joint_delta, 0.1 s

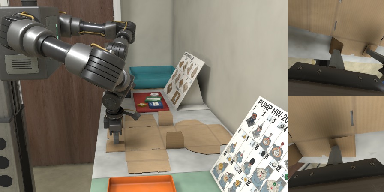R joints 75 41 -109 120 -54 -20 -20, 381 -193 23, 0 26 -97, 1 -97 -26, 0. L joints 85 1 -108 109 -65 -13 15, 381 -19 75, 0 -16 -99, -1 -99 16, 0. Torso joints 782. Base. Camera 402 -1291 536, 8 96 -28, 100 -9 -2

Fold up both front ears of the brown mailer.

R494499499493505501493500 L466499491467556470452501 B500500500
